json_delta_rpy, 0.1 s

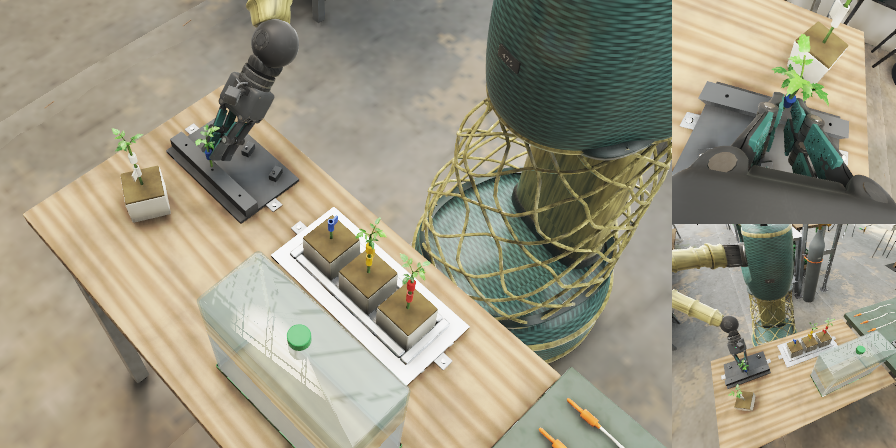R 718 -184 74, 67 17 -73, 24 -97 0, 13. Camera 973 753 1248, -26 -48 -84, -87 48 -1

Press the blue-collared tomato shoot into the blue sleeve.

{"arm": {"position": {"x": -7.7, "y": 1.4, "z": 11.4}, "grip": 0.11}}
